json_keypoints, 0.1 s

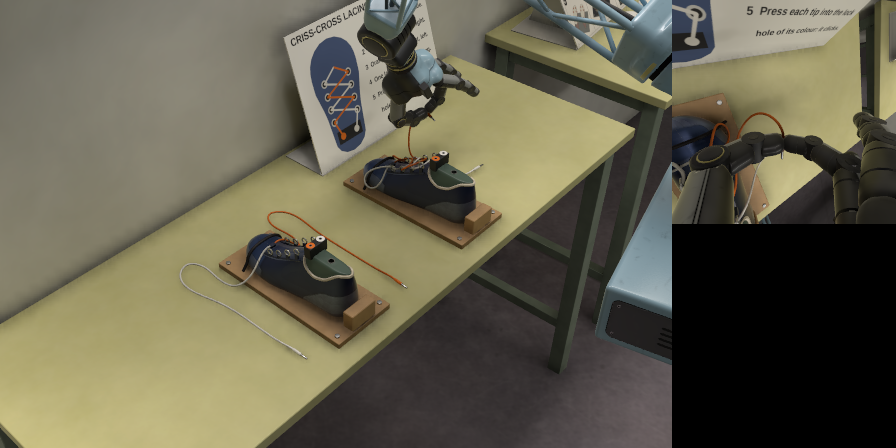R 702 -427 128, -9 -49 -87, -46 -75 48, 0, tips 0 -12 158, 30 98 175, 0 8 161, -30 98 175. Base. Camera 60 969 1087, 41 -66 -63, -86 -52 -2
{"arm": {"points": [712.9, -368.2, 231.9, 706.4, -419.6, 123.2, 697.3, -434.7, 132.7], "thumb": [0.0, -11.6, 158.4], "index": [30.3, 98.2, 174.9], "middle": [0.0, 8.1, 160.8], "ring": [-30.3, 98.0, 174.9]}, "base": [0.0, 0.0, 0.000]}

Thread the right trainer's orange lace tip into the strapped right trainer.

{"arm": {"points": [730.9, -340.6, 228.2, 701.1, -392.7, 123.8, 687.7, -402.9, 134.6], "thumb": [0.0, 5.2, 146.3], "index": [30.3, 96.0, 175.9], "middle": [0.0, -19.0, 140.7], "ring": [-30.3, 96.1, 175.1]}, "base": [0.1, 0.0, 0.000]}
